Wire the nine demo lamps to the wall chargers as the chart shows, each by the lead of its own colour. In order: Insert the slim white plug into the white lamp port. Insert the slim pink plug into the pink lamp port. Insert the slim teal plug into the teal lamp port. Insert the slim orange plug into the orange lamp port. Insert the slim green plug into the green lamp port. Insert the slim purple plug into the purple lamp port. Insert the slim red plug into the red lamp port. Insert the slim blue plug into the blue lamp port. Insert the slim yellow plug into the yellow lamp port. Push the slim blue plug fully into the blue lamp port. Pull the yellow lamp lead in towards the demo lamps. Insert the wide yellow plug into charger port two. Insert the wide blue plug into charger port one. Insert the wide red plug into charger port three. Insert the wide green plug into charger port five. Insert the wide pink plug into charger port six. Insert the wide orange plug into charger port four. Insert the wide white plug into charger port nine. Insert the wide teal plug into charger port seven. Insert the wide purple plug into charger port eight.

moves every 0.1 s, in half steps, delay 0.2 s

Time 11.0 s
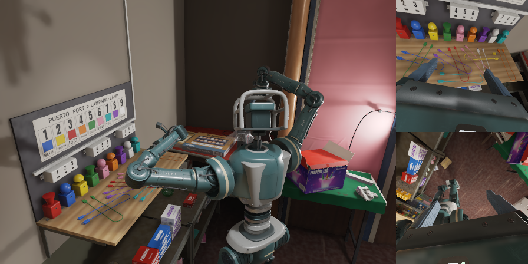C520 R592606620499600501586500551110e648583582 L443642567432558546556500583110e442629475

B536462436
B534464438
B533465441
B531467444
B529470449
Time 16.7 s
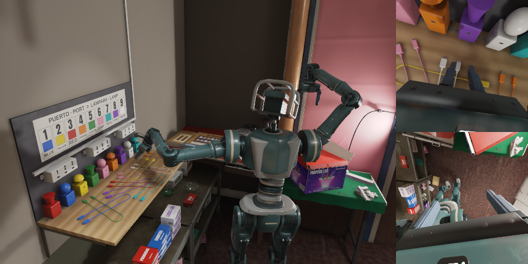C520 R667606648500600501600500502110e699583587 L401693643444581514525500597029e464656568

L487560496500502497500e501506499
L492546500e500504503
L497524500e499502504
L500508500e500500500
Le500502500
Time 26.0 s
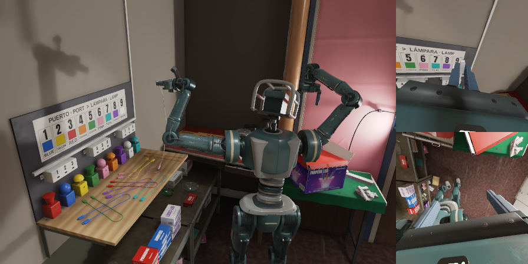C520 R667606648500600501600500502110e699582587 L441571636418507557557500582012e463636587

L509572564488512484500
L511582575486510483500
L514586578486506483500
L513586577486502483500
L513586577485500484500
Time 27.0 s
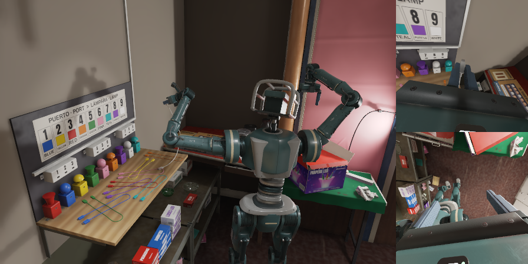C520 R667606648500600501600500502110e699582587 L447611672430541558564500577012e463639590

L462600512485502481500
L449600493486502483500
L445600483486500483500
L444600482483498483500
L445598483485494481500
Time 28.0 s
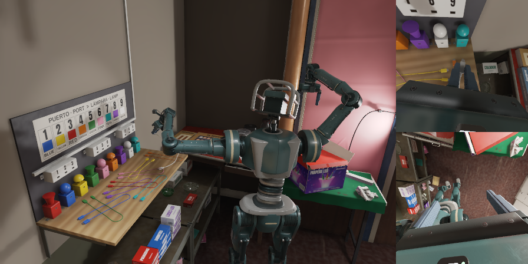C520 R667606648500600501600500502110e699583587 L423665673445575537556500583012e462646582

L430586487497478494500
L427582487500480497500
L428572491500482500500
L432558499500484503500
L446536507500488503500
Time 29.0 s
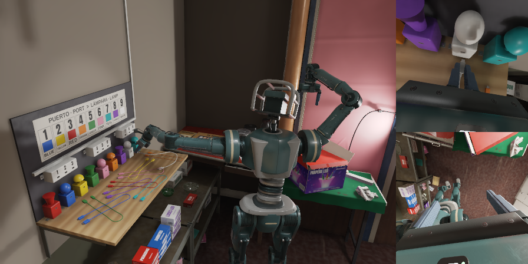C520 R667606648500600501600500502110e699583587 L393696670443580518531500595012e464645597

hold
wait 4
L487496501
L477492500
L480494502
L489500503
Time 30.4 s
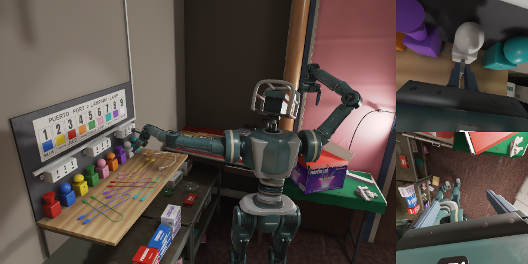C520 R667606648500600501600500502110e699583587 L389695671443580518531500595012e465645601

L481506507
L481506507501500501500
L483506505
L483508505
hold
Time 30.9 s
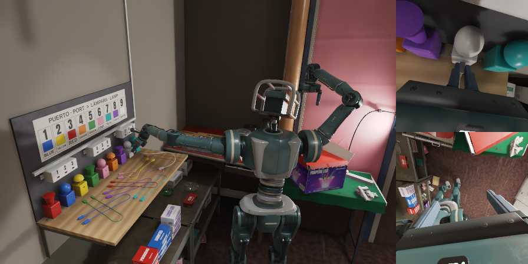C520 R667606648500600501600500502110e699583587 L387695671444581518531500595012e466645604

hold
hold
L494504503
L503502500
L504502499
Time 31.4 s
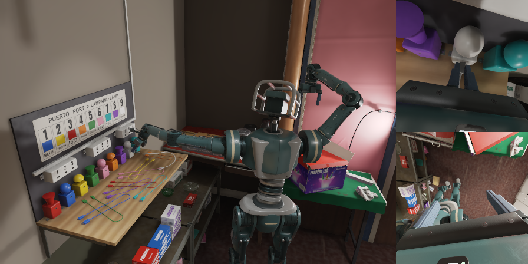C520 R668606648500600501600500502110e699583587 L387694671444581518531501595012e466645605

hold
hold
hold
L504502499499500499518
hold
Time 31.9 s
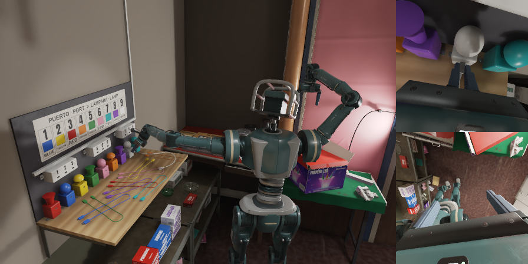C520 R667606648500600501600500502110e699583587 L387695671442580519531500595012e465645602

hold
hold
hold
hold
L514478492
L526458481500496500500
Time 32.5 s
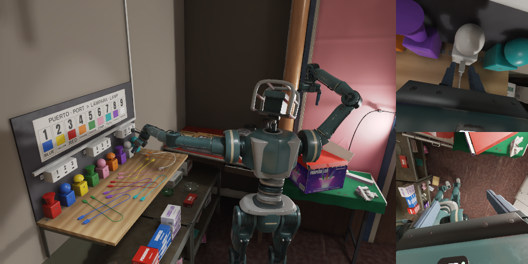C520 R667606648500600501600500502110e699583587 L388695671443580518531500595030e465645602

L518462449501484501500
L503482422501474501500
L488498406500468503500
L481506402500464503500
L481510399500464503500
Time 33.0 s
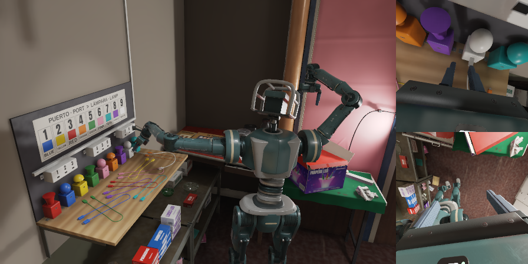C520 R667606648500600501600500502110e699583587 L392688661441580513521500598030e463645590

L481512399500464503500
L479512398500462503500
L479512398500462503500e505514462
L481510402499466501500e505518465
L483510411499468501500
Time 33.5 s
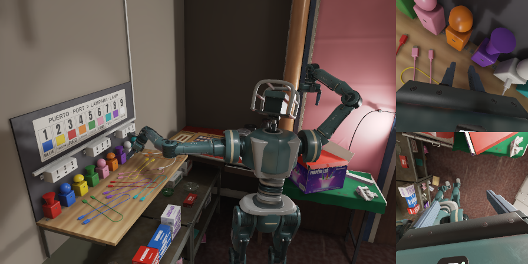C520 R667606648500600501600500502110e699583587 L387691634438578492487500599030e463648576

L487508432499474501500
L491506456499484501500
L496502479500492500500
hold
hold
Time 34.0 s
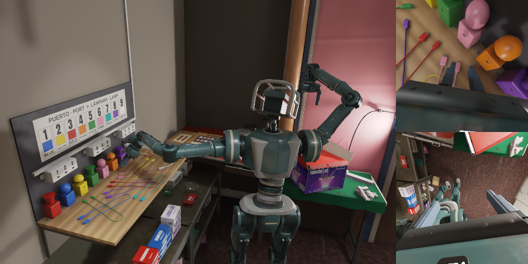C520 R667606648500600501600500502110e699583587 L383693613441577476463500593030e464651569

hold
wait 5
L496532496501506496500
L492560494503512489500
L490562493502510490500
L492548497501504496500
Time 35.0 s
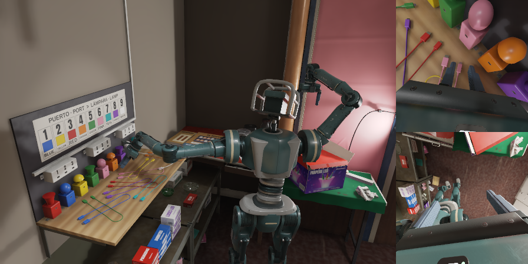C520 R667606648500600501600500502110e699583587 L383695612442578477463500593030e464651569

L496526499501502499500
L500508500
hold
L500502500500500500470
hold
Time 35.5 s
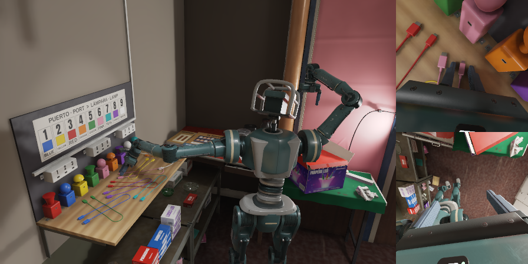C520 R667606648500600501600500502110e699582587 L381706611444581481467500595030e464651569

hold
hold
hold
hold
hold
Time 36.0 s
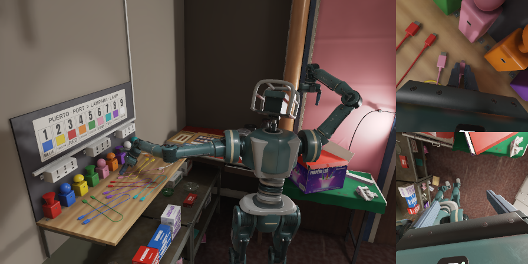C520 R667606648500600501600500502110e699583587 L381706611444581481468500595012e464651569

hold
L500474497
L503444497
L511418497500500497500
L519406493e503508489
L526400492499498501500e502506490
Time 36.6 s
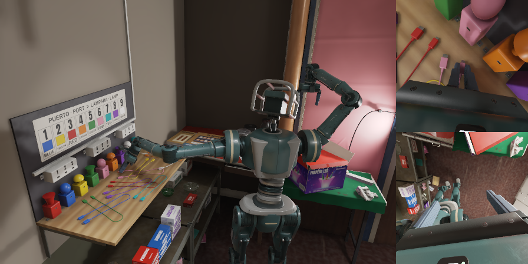C520 R667606648500600501600500502110e699583587 L381700611444581481468500595012e464651568

L527398491499498504500
L526396492496502510500
L521394493493506518500
L513390496491512522500
L506388500492518524500
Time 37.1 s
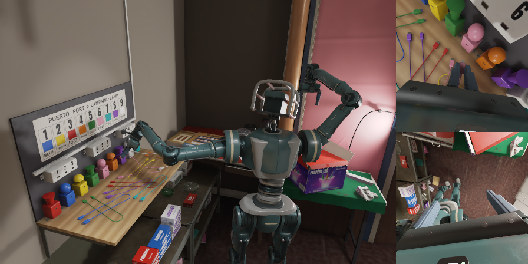C520 R667606648500600501600500502110e699583587 L388673609442579481468500595012e465651564

L501390501495520524500
L500390503495522527500e500502503
L500388503495520527500
L500386500497518525500
L500388497498512527500
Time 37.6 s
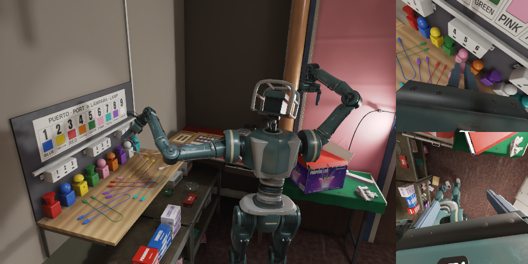C520 R667606648500600501600500502110e699583587 L389643609424564487484500599012e465650564

L499388493498504527500
L497388491498500527500
L497388491498500527500
L497388491497500528500
L499388490497500528500
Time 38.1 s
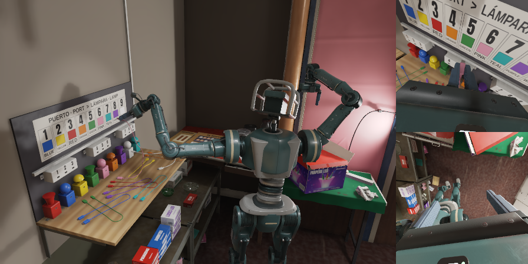C520 R667606648500600501600500502110e699582587 L389613607410544493492500600012e463647570

L499386490499500528500
L499384490499500528500
L497384489499498525500
L497386489500498523500e514444567
L499388490498500518500e521428560
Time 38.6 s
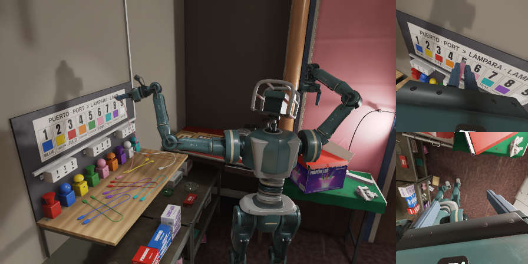C520 R667606648500600501600500502110e699583587 L389582604402520493493500600012e463640586

L499392487498500513500e531414553
L500408492e536414537
L500430494
L500460497
hold
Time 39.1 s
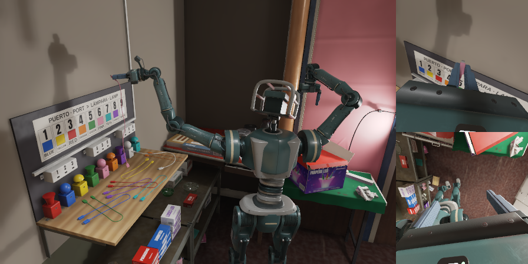C520 R667606648500600501600500502110e699583587 L388555601401508493493500600012e470620602

hold
hold
hold
hold
hold
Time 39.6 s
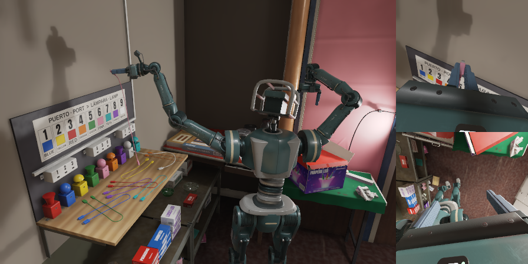C520 R667606648500600501600500502110e699583587 L388550601401508492492500600012e472615603

hold
hold
hold
hold
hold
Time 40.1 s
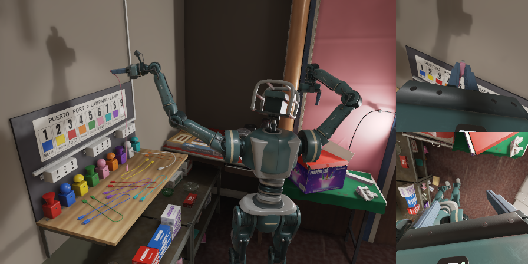C520 R667606648500600501600500502110e699583587 L388550601401508493493500600012e472615603

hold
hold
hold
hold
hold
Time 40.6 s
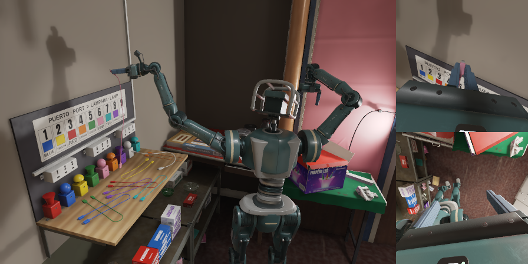C520 R667606648500600501600500502110e699583587 L388550601401508493493500600012e472615603

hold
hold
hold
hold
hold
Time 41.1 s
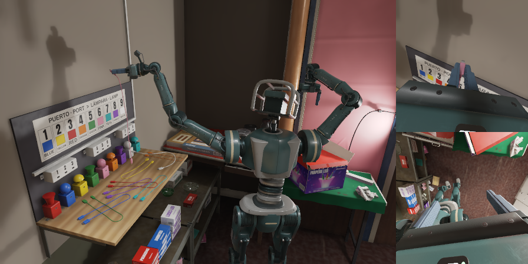C520 R667606648500600501600500502110e699583587 L388550601401508493493500600012e472615603

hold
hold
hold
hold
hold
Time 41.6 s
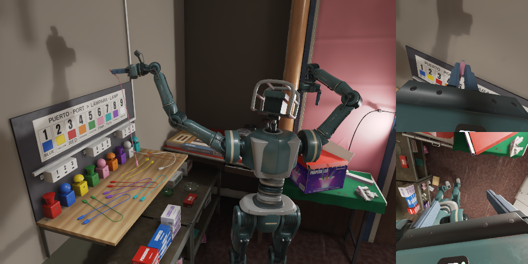C520 R667606648500600501600500502110e699583587 L388550601401508493493500600012e472615603

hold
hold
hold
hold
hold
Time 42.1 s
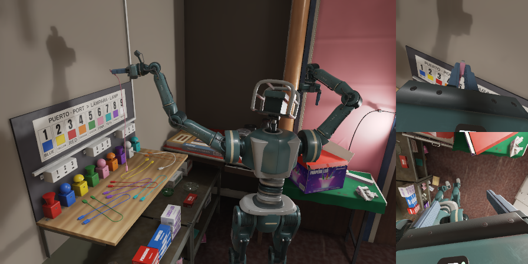C520 R667606648500600501600500502110e699583587 L388550601401508493493500600012e472615603

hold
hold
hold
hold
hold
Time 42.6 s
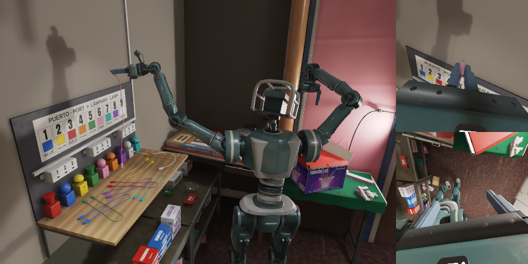C520 R667606648500600501600500502110e699583587 L388550601401508493493500600012e472615603

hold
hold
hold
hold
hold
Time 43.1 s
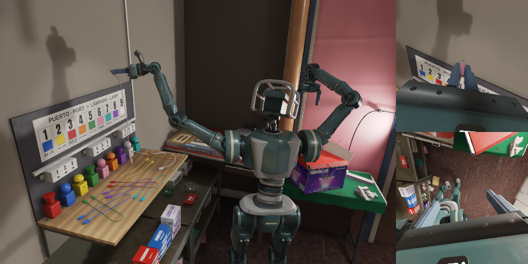C520 R667606648500600501600500502110e699583587 L388550601401508493493500600012e472615603

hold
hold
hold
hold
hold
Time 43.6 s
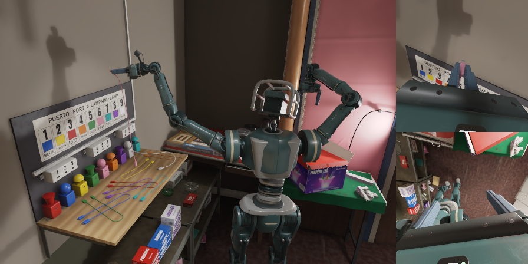C520 R667606648500600501600500502110e699583587 L388550601401508493493500600012e472615603

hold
L510500496500502500500
L524500491500506500500
L534500487500510500500
L537500484500510500500
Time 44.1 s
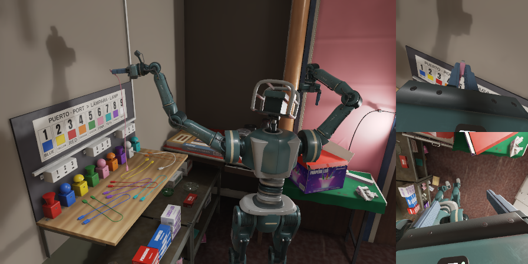C520 R667606648500600501600500502110e699583587 L389550600401508493493500600012e472615602

L540502484500510500500
L538502485500510500500
L536502485500510500500
L533502488500510500500
L533506488500508500500
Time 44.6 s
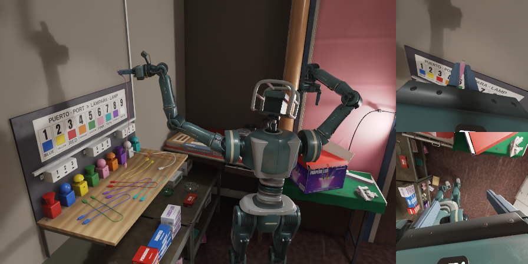C520 R667606648500600501600500502110e699583587 L399550596400507502502500600012e470619601

L533510488500508500500
L536514485499510499500
L538514485499510499500
L537512487500510500500
L533510488501510499500e495508486
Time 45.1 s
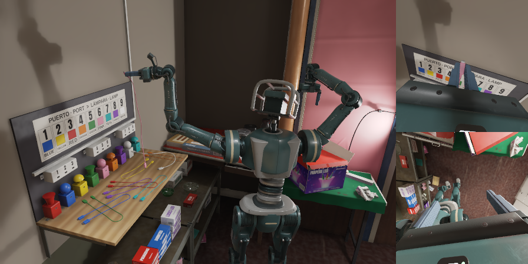C520 R667606648500600501600500502110e699583587 L409552593401507511511500599012e468622599

L524508491e496504487
L516510493500504500500e496506490
L507522502e492524491
L503536509e486538480
L500538511e486542477
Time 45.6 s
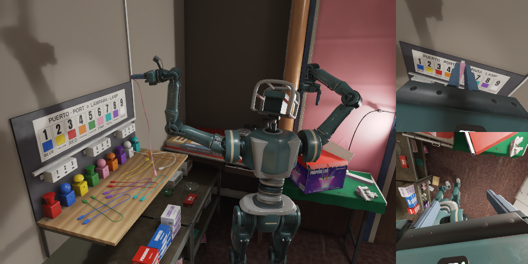C520 R667606648500600501600500502110e699583587 L416555590402507518518500598012e467624596

L500534508e489534477
L501526507e492526477
L503522506
L501520504
L500518506
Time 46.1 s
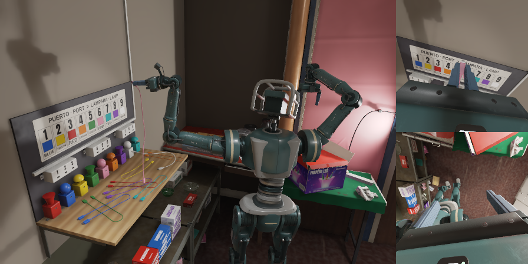C520 R667606648500600501600500502110e699582587 L417563592402507518518500598012e464634590

L500518506
L501518504
L501518504
L500518506
hold
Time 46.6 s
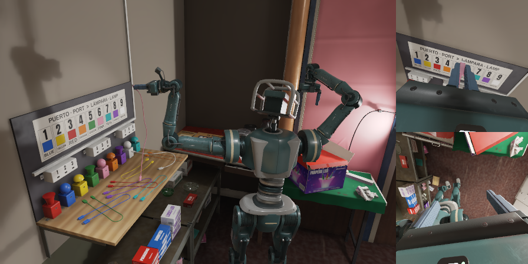C520 R667606648500600501600500502110e699582587 L417568594402507518518500598012e463639584

L500504500
hold
hold
hold
L502524523499506493500
